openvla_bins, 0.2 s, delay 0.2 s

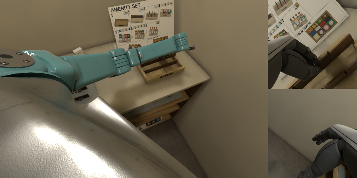R 305 563 519, 0 53 85, 93 -31 19, 96, tips 15 -12 123, 21 106 124, 4 106 125. L 169 -195 706, -1 46 89, 33 84 -44, 0, tips 16 -39 124, 23 -54 125, 7 -53 125. Base. Head 40 58. Camera 1419, 0 -53 -85

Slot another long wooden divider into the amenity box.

128 128 128 128 128 128 255 128 128 128 128 128 128 128 128 128 127 127 129 128 129 129 0 128 128 128 128 128 128 128 128 128 128 128 128 128 128
